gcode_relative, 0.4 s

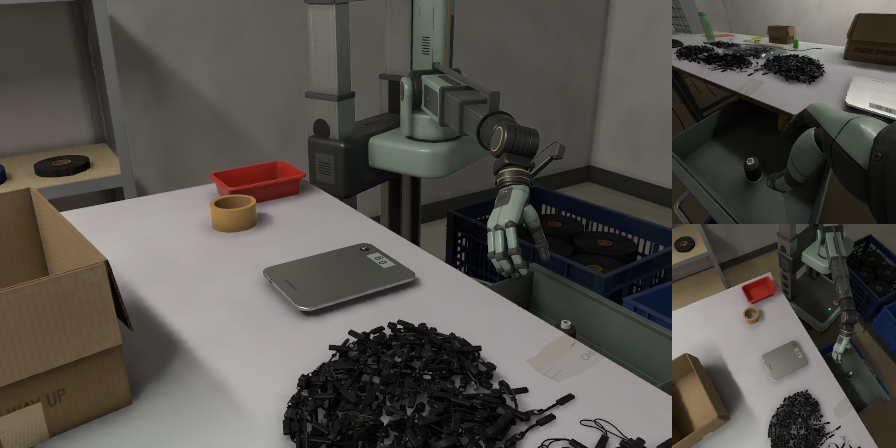R 608 -564 775, 51 -3 -86, -10 -99 -3, 60, tips 15 9 124, 21 84 126, 4 84 125, -12 85 122. Camera 1013 -1543 1269, -61 70 -38, 76 65 -3

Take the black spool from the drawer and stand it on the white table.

G91 G1 X33.2 Y-12.2 Z-38.1 A-0.4 B2.2 C-0.1 S59.6
